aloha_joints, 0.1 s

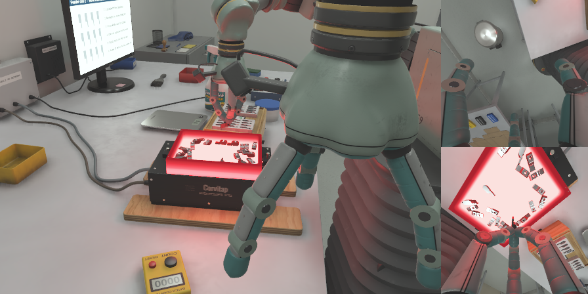R joints 116 34 -113 102 -98 94 -68, 490 -167 206, 0 0 -100, 20 -98 0, 0, tips 0 -8 146, 6 5 147, -7 3 146. L joints 136 65 -110 105 -117 135 -100, 398 390 326, 0 0 -100, 0 -100 0, 142, tips 0 82 147, 71 -41 147, -71 -41 147. Torso joints 311. Base. Camera 477 626 517, 4 -89 -45, -100 -5 2
[2.366, 1.136, -1.922, 1.828, -2.036, 2.350, -1.753, 1.00, 0.000, 0.082, 0.147, 0.071, -0.041, 0.147, -0.071, -0.041, 0.147, 2.033, 0.593, -1.966, 1.779, -1.714, 1.645, -1.192, 0.00, 0.000, -0.008, 0.146, 0.006, 0.005, 0.147, -0.007, 0.003, 0.146, 0.311, 0.000, 0.000, 0.000]

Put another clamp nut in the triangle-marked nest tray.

[2.365, 1.136, -1.922, 1.827, -2.036, 2.350, -1.754, 1.00, 0.000, 0.082, 0.147, 0.071, -0.041, 0.147, -0.071, -0.041, 0.147, 2.078, 0.696, -1.990, 1.791, -1.729, 1.696, -0.806, 0.00, 0.000, -0.001, 0.142, -0.005, -0.003, 0.140, 0.003, -0.002, 0.140, 0.311, 0.000, 0.000, 0.000]
